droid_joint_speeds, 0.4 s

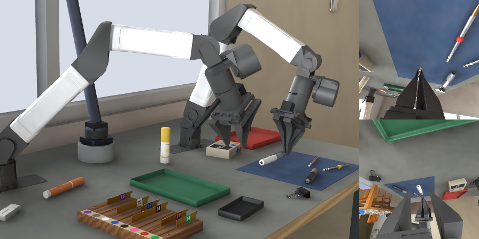R joints 52 45 50 56 69 -40, 368 148 99, -1 57 -82, -99 -10 -6, 45. L joints -22 17 105 69 63 -108, 359 380 39, 3 -48 -88, 99 11 -3, 4. Camera 1206 -833 432, -71 67 -21, 68 73 3

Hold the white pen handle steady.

[0.02, 0.10, -0.07, -0.09, -0.06, -0.01, 0.44, 0.39, -0.39, 0.13, 0.03, -0.02, 0.43, 1.00]
